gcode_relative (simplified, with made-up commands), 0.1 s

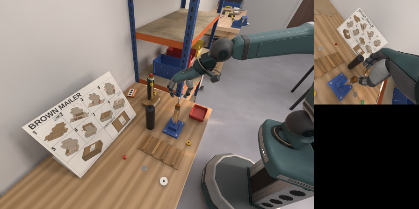R 599 111 1040, 0 2 -100, 99 15 1, 38, tips 15 20 124, 24 73 125, 7 73 126. Base. Camera 526 598 1440, 24 -68 -70, -93 -36 3

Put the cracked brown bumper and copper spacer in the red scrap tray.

G91 G1 X-0.2 Y-0.8 Z-19.3 A-0.2 B-0.1 C-0.1 S38.1
